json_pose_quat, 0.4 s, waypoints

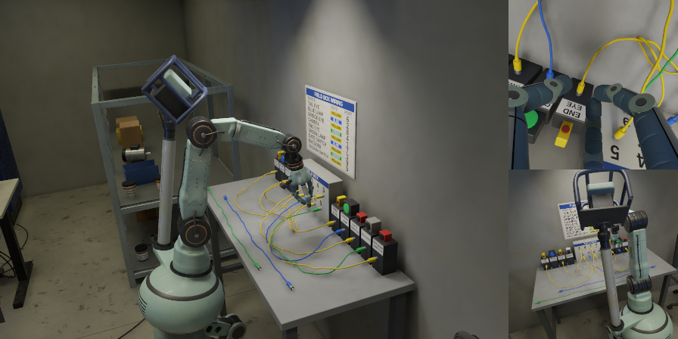R 410 -104 173, 19 -12 -97, 32 94 -5, 20, tips 0 -34 146, 9 5 147, -8 5 146. Base. Camera -453 -1409 937, 41 84 -37, 88 -46 -7
{"arm": {"position": [0.410, -0.104, 0.173], "rotation": [0.105, 0.160, 0.980, -0.045], "gripper": 0.020, "thumb": [0.000, -0.034, 0.146], "index": [0.009, 0.005, 0.147], "middle": [-0.008, 0.005, 0.146]}, "base": [0.000, 0.000, 0.000]}

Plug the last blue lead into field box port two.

{"arm": {"position": [0.342, -0.208, 0.145], "rotation": [0.093, 0.368, 0.922, -0.072]}}
